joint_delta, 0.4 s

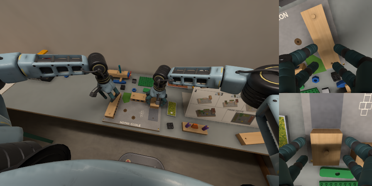R joints 94 16 -113 88 -86 68 160, 465 -26 58, 1 1 -100, -2 100 1, 65, tips 19 -41 131, 19 40 131, -19 40 131, -19 -41 131. L joints 107 60 -117 119 -89 76 127, 413 231 119, 0 0 -100, 34 94 0, 26, tips 19 21 131, 19 -21 131, -19 -20 131, -19 21 131. Torso joints 655. Base. Camera 127 15 586, 58 10 -81, 17 -98 0

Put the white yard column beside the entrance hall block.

R587612533761506553265501t500500500i500501500m500501500r500499500 L588464585426626626447501t500500500i500500501m500499500r500501501 B500500500
